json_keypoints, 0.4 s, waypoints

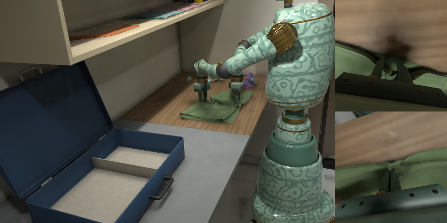R 304 -1 45, -1 0 -100, 4 100 0, 4. L 519 -22 20, 0 -1 -100, -28 -96 0, 33. Base. Camera -102 1703 748, 41 -82 -39, -91 -41 -9
{"right": {"points": [305.5, -0.9, 164.8, 303.9, -12.9, 44.8, 304.9, 10.6, 44.8]}, "left": {"points": [518.5, -21.7, 139.7, 511.2, -47.6, 19.8, 525.9, 3.0, 19.5]}, "base": [0.0, 0.0, 0.000]}

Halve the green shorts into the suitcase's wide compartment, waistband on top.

{"right": {"points": [305.5, -0.8, 164.8, 304.0, -11.1, 44.9, 304.8, 8.9, 44.8]}, "left": {"points": [517.9, -21.8, 137.6, 510.8, -47.8, 17.7, 525.6, 2.9, 17.5]}, "base": [0.1, 0.0, 0.000]}
